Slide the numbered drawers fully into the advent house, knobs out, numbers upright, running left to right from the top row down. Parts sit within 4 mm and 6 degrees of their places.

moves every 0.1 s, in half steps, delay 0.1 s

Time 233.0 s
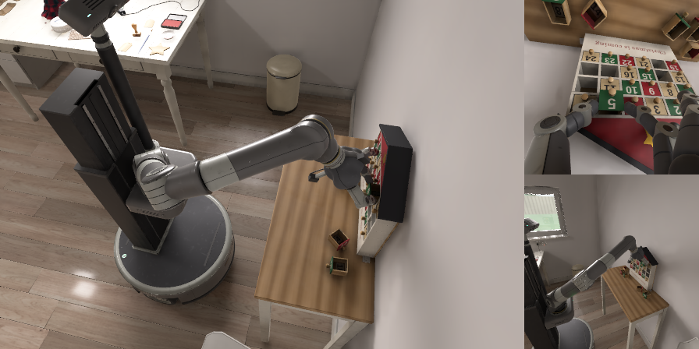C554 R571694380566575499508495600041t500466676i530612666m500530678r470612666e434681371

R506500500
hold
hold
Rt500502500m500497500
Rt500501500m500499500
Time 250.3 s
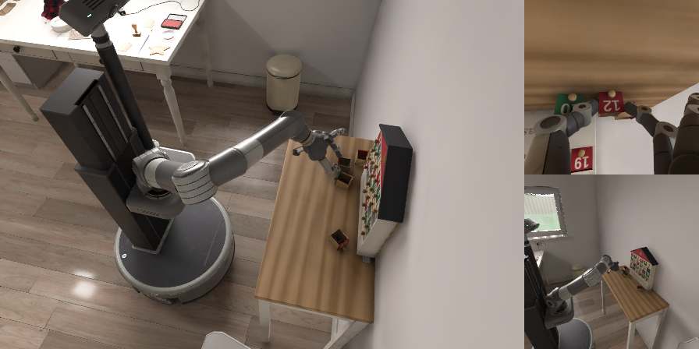C554 R567752450570571501512487598042t500466676i530622659m500531678r470621660e451686379

R500498500t500504499i500493505m500495499r500492506
R500484500r500492505
R499466498e493494498
R498450494i500495503r500496503
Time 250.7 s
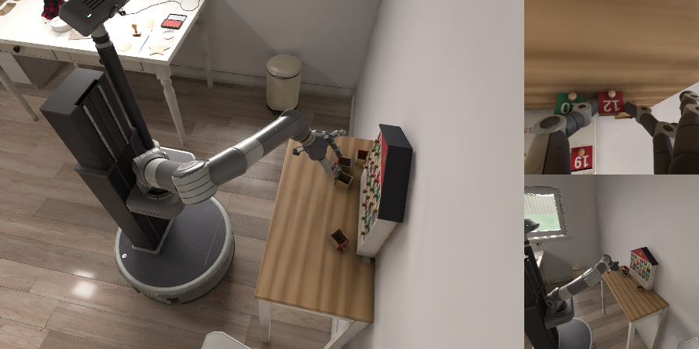C554 R567751450570571501512487598041t500466676i530614666m500531678r470612666e451686379

R499442485
R494448466500498500500
R493458439500496500500e459502464
R491462416499494498500e451512452
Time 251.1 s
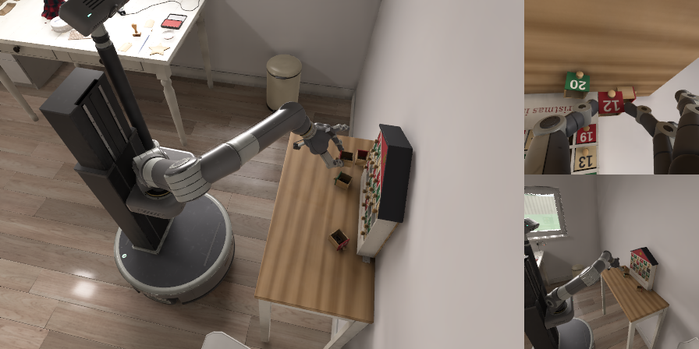C554 R567739446570571502511487599041t500466676i530609668m500531678r470609669e446683377

R488462409499494498500e446512449
R488460407e447512453
R488462409500496500500
R488462409500494500500
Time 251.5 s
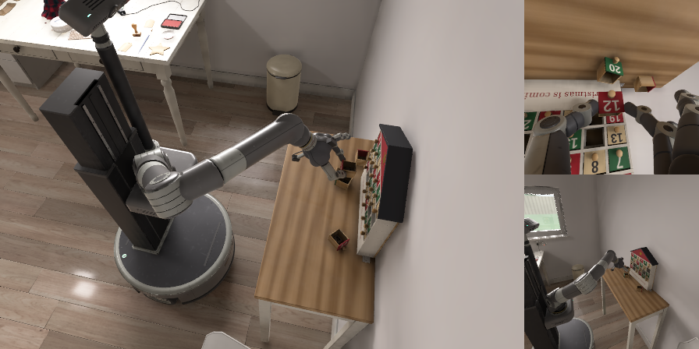C554 R564730426571571504507487599041t500466676i530609669m500531678r470608669e435685367

R490460406499494498500
R490462406499496498500e461522467
R489460404500496500500e466524470
R488460407500496500500e468520475
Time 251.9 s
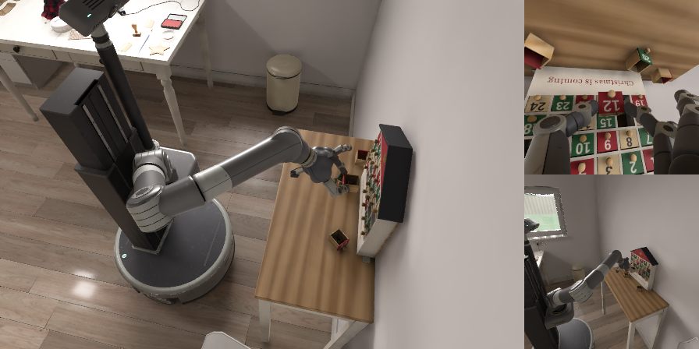C554 R562722405571570507502488599041t500466676i530609669m500531678r470608669e424689359

R488460407499496498500
R490462406499496498500
R490462408500496500500
R492464420500496500500e492512490
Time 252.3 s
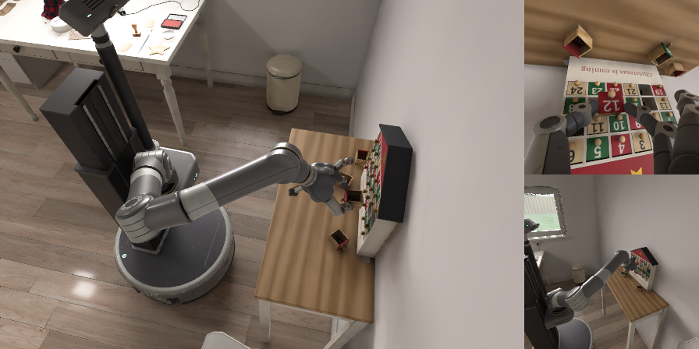C554 R559713384571569510498488599041t500466676i530609669m500531678r470608669e418693354

R498472435499496498500e502512493
R510484456e511506500
R518492479
R514498493
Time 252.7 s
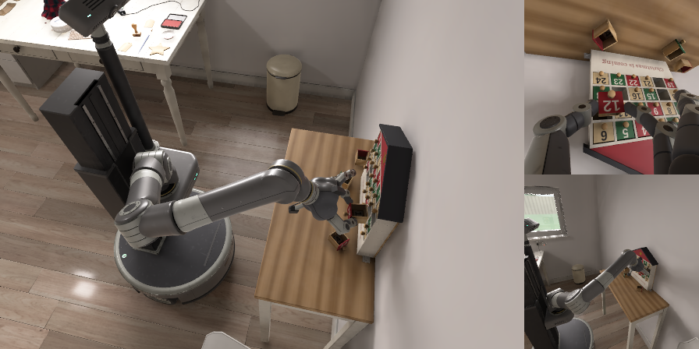C554 R559706369571569512495487599041t500466676i530609669m500531678r470608669e418695353

hold
hold
R501498502
hold
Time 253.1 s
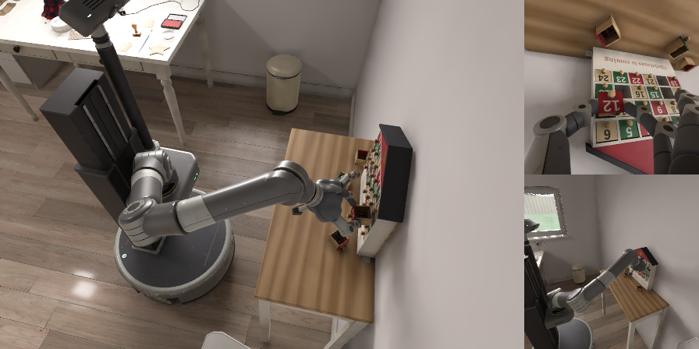C554 R560706368571569512496488599041t500466676i530609669m500531678r470608669e420695353

R504500499t500503499m500496499
R508500497t500503500i500501500r500502499
R513500493i500502499r500502498
R517500489500502500500r500503498
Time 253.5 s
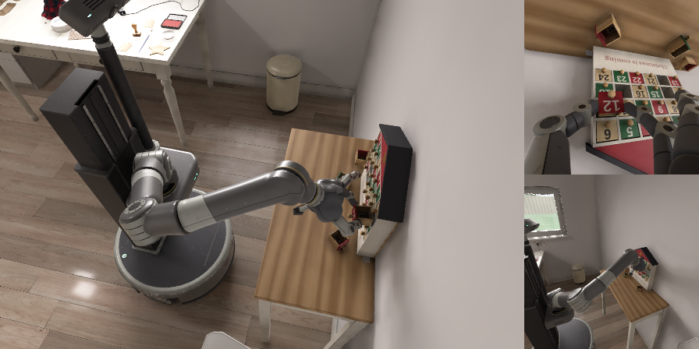C554 R561706368572569512496488599041t500466676i530609668m500531678r470609669e420695354

R521500494500508500500i500502499m500497499
R523500505500514500500i500502498r500503498
R522500507500516500500t500502499
R520502503500512500500i500501499
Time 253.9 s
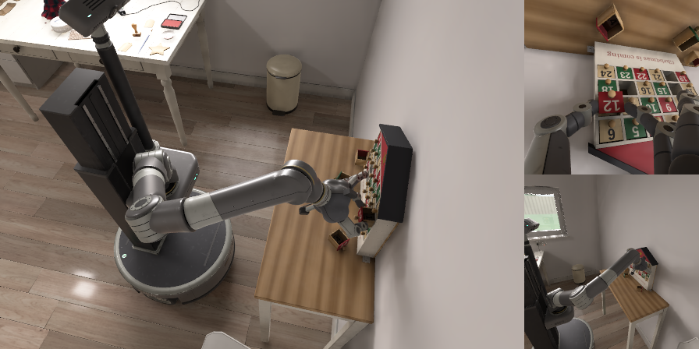C554 R566706367572569508501488599041t500466676i530612667m500531678r470612667e424694356

R517500500499508498500
R513500500
R506500500
Ri500501499m500497500r500501499
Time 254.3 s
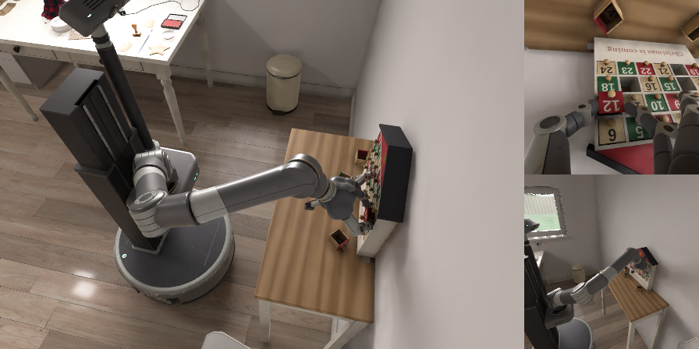C554 R570706367573569503508487599042t500466676i530613666m500531678r470613666e427692358

hold
hold
Rt500501500m500498500
Rt500499500i500499501m500500499r500499501
Rt500498500m500501500
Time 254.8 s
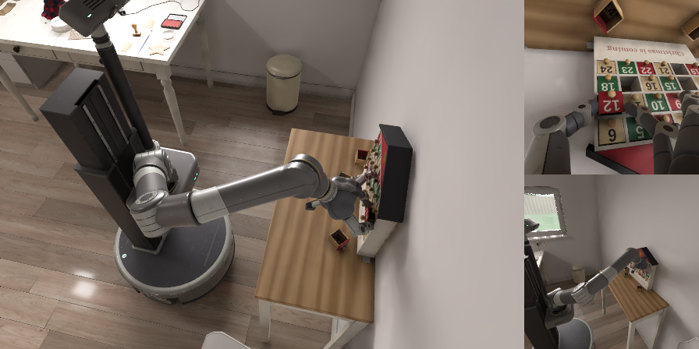C554 R570706367573569503508487599042t500466676i530614665m500532678r470614665e427692358

Rt500497500m500503500
Rt500497500m500503500
Ri500501499m500503500r500502499
R499500498i500506495r500507495
Ri500509493r500509493
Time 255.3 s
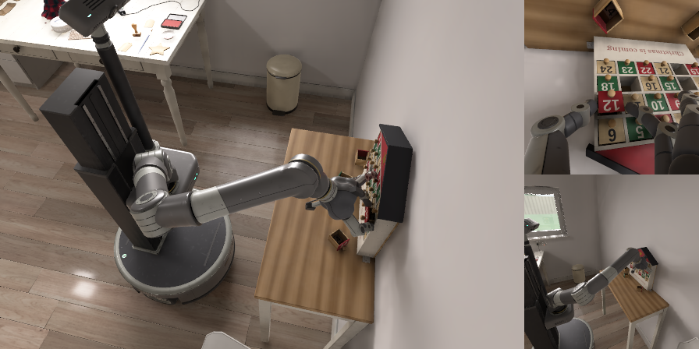C554 R570706367573569503508487599048t500463676i530613666m500534678r470613666e427692358

R496500499499498503500i500509493m500501500r500508494
R488500502496496506500i500506495r500506495
R478498504491492510500
R468496505484488514500i500502498e493480511
